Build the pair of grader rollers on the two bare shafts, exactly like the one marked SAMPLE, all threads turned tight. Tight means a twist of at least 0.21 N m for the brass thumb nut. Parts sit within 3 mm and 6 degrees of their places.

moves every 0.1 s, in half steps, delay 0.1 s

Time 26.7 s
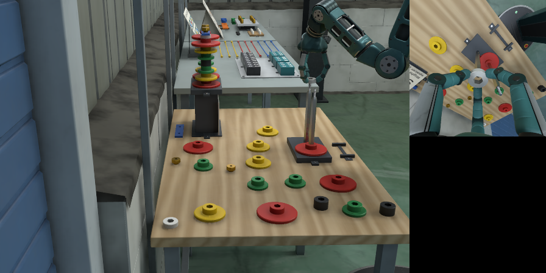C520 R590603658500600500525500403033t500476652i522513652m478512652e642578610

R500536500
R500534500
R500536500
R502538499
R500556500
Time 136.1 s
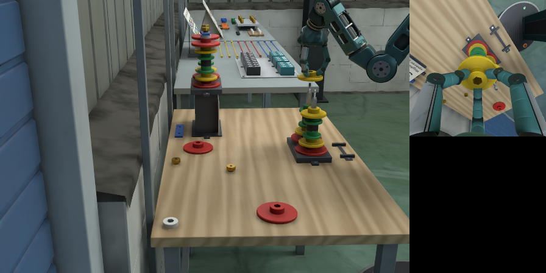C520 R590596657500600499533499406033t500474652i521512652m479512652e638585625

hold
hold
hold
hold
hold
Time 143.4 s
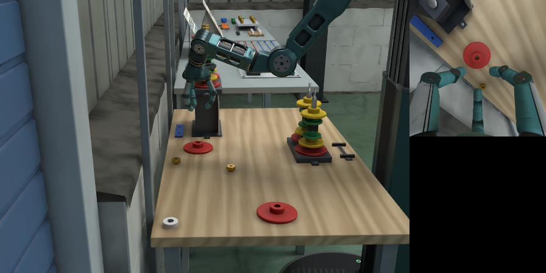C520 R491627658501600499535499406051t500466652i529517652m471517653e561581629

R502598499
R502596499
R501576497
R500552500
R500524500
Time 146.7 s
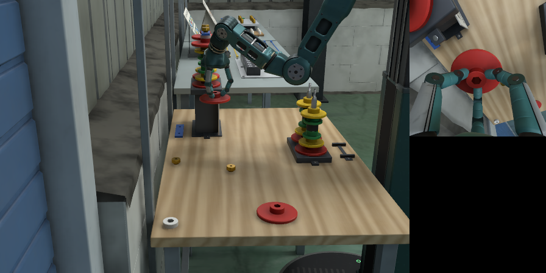C520 R512609662500600500553500415034t500472652i520512651m478512652e574587631

R558430562499504498500
R536456572
R513478568499506498500
R501492545
Rm518490491
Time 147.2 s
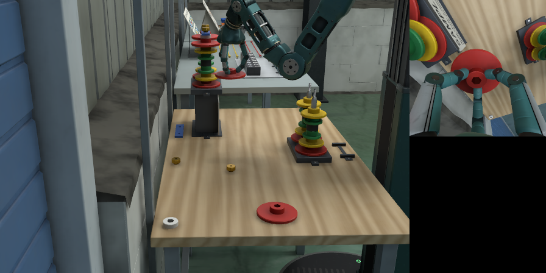C520 R522596677501600499551499414034t500472652i520512651m478512652e571584641

hold
hold
hold
hold
B498500501
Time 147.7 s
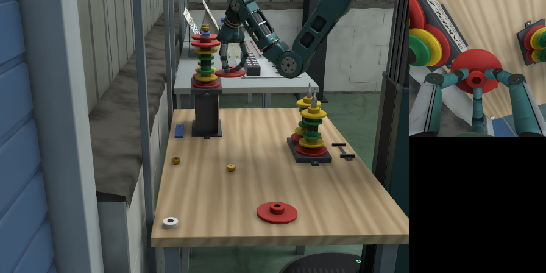C520 R522595678501600500551499414034t500472652i520512651m479512652e571584641

B492500506
R502498499 B482500514
B470499524
B459499533
R507494497 B450498539
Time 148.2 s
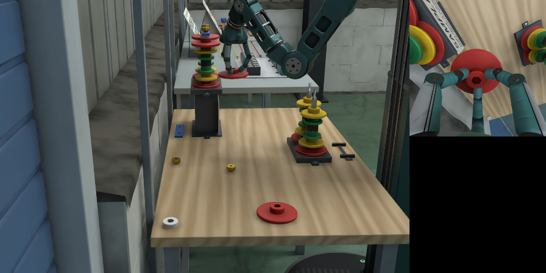C520 R527596672501600500555499416034t500472652i520512651m479512652e582584637

R506496498 B443498543
B438497547
B434497550
B432496551
B432496551
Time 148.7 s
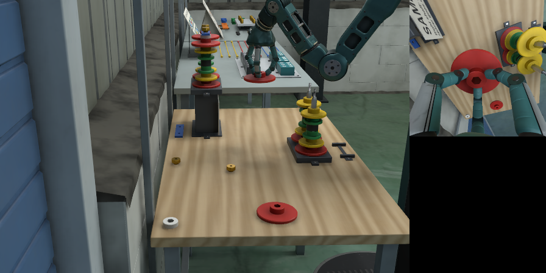C520 R552596654501600500568499427034t500472652i520512651m479512652e612584628

B434497548
B438497544
B444497541
Ri487492494m518491491 B452498535
B461499527
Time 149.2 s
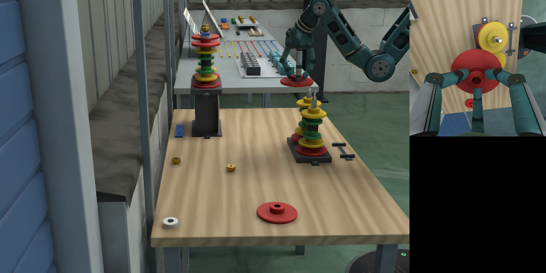C520 R581595640501600500580499440034t500472652i520512651m479512652e642584624

B471499520
B482499513
R496502500
hold
R494502500
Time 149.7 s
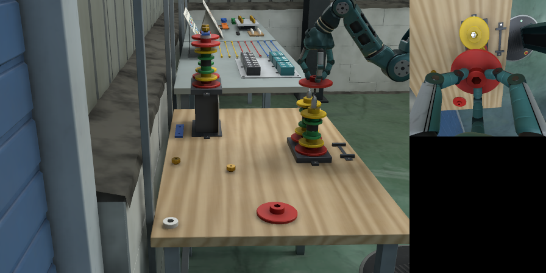C520 R591595638501600500583500444034t500472652i520512651m479512652e651584625

hold
hold
hold
hold
hold
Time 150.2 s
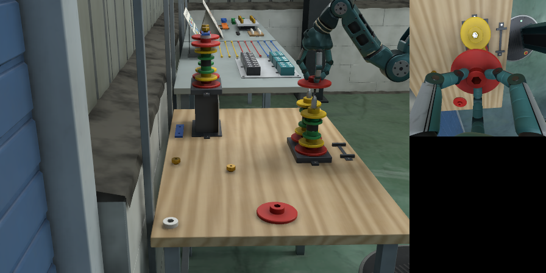C520 R590595638501600500583499444034t500472652i520512651m479512652e650584625

R498502500 B500500500
R502512498
R508524496500498500500
R508532496
R504534500
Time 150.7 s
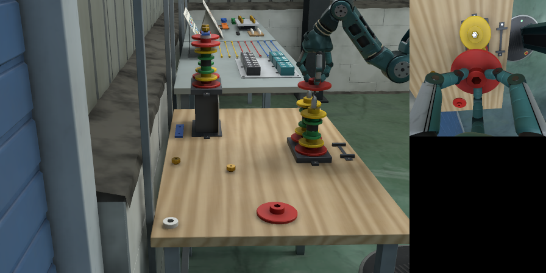C520 R590598637501600500583499444034t500472652i520512651m479512652e652585624

R500536500i488492495m518491491
R498534500
R500534500
R502534500
R502538500
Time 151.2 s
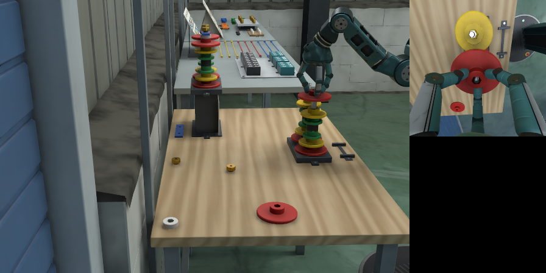C520 R591608637501600500583499444034t500472652i520512652m479512652e659589624

R502542500t500510497i490494496m514493494
R500528500t500503499i497498499m505498498
Rt500499500i501500500m499500500
Rt500499500i501501500
Rt500498500i502501500m499501500
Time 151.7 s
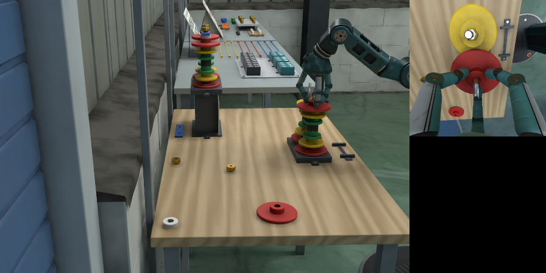C520 R591615637501600500583499444037t500471652i522513652m477513652e662590624

Rt500498500i502501500m498501500
Rt500497500i502501500m498501500
Rt500499500i502501500m498501500
Ri504502500m497502500
hold
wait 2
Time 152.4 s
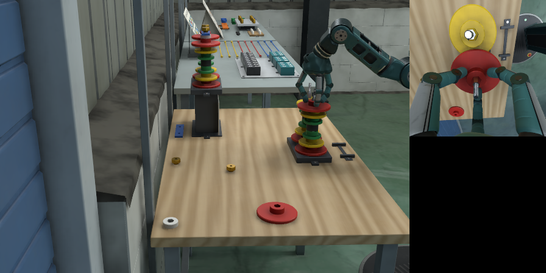C520 R591615637501600500583499444046t500468652i527515652m473516653e662590624

hold
R500470500t500498500i502501500m498501500
R500438500
R494418498i502501500
R482416491
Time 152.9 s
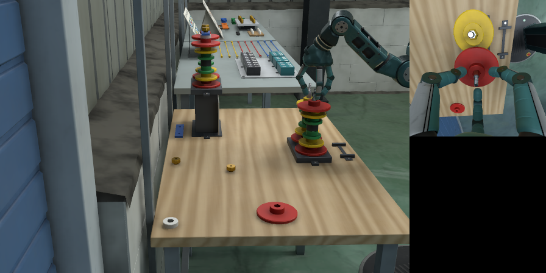C520 R591604637501600500583500444050t500466652i529516652m471517653e656587624

R453440476500494498500
R426476462500490498500
R412522456500490500500
R412560456500490502500
R422590460
